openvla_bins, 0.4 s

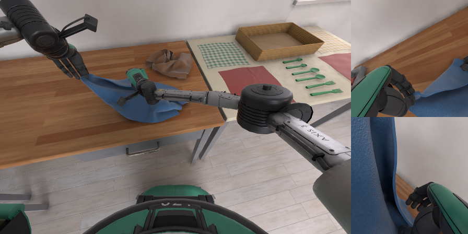R -201 -162 622, -29 4 96, -44 -89 -10, 43, tips 14 16 124, 21 74 125, 4 74 125, -13 75 122, -28 77 110. L -320 -151 458, -1 54 84, 57 70 -44, 0, tips 14 -43 122, 19 -59 125, 4 -58 125, -13 -52 122, -28 -54 109. Base. Head 0 49. Camera 1267, 0 -55 -84

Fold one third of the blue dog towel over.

124 122 132 128 128 128 113 128 129 128 128 128 128 128 128 128 128 128 128 128 128 128 128 128 128 128 128 128 0 128 128 128 128 128 128 128 128 128 128 128 128 128 128 128 128 128 128 128 128
